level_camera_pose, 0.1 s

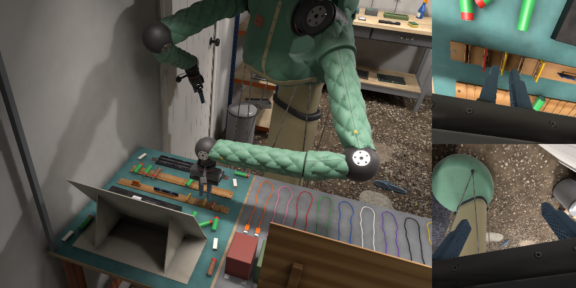R -41 918 1802, 24 96 15, -37 -6 93, 110. L 11 942 1031, 0 100 0, -95 0 32, 18. Base. Camera 1004, 3 57 82, 100 -6 0
R490729701524596515463494593110 L503736508500600500405500532018 B500500500

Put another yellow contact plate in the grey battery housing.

R490729700 L503738508500600500405500532018
